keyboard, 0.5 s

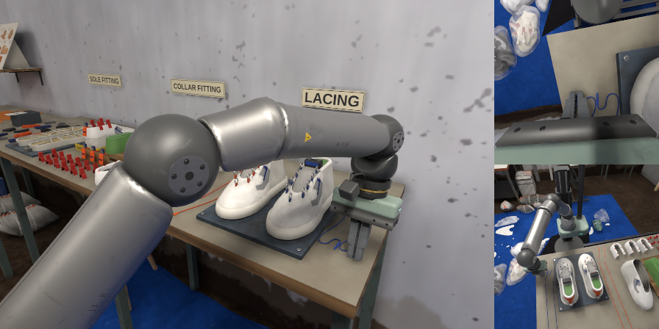R 207 361 468, -9 99 -11, -78 0 62, 3. Base. Camera 374, 0 36 93, 100 0 0

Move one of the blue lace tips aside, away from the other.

> a21 r47 s31 q11 x3
